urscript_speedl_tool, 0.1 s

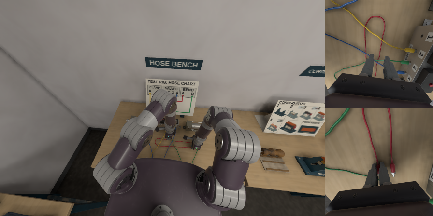R 250 885 298, 0 100 0, 9 0 100, 11. L 50 821 358, -1 100 0, 16 0 99, 29. Base. Camera 898, 0 78 62, 100 0 0

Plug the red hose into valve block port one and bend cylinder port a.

speedl(in_tool([0.000, 0.000, 0.000, 0.00, 0.00, 0.00]), a=5) # right
rq_move(255) # right
speedl(in_tool([0.000, 0.000, 0.000, 0.00, 0.00, 0.00]), a=5) # left
rq_move(175) # left
set_base([0.000, 0.000, 0.00])
